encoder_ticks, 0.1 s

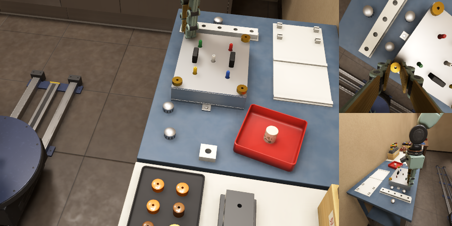R joints -13 51 99 0 29 166, 816 176 77, 0 0 -100, 45 -90 0, 25. Torso joints 227. Camera 916 -806 782, -10 66 -74, 99 17 1
1904,2632,3177,2047,2383,3940,25,227

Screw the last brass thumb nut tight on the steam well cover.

1904,2632,3177,2047,2383,3940,35,227
